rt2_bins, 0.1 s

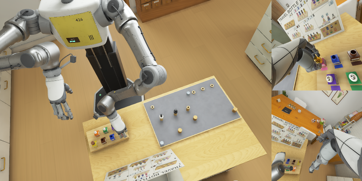R 563 10 548, 0 0 -100, 100 0 0, 104, tips 9 -10 133, 25 112 135, 7 113 135, -11 113 131. L 555 134 89, 0 -2 -100, -84 -55 1, 26, tips 15 -29 134, 26 -71 135, 7 -72 135, -11 -43 71. Base. Camera 951 365 1253, -51 -9 -86, 5 99 -13

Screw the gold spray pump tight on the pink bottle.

0 128 128 128 128 128 128 0 128 128 128 128 128 128 128 128 128 128 128 128 128 127 128 127 128 146 213 128 128 128 128 129 128 128 129 128 128 128 128 128 128 128
